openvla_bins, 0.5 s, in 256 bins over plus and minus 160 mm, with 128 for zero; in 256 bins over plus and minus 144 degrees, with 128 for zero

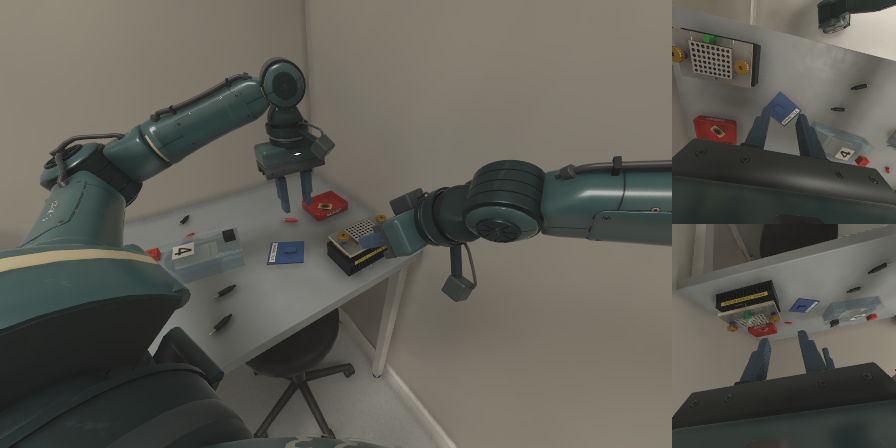R 69 20 422, -43 20 88, -81 35 -47, 39. L -78 -43 499, 1 80 60, -83 34 -43, 35. Base. Head 36 37. Camera 456, 0 -80 -60

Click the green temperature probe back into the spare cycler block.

done
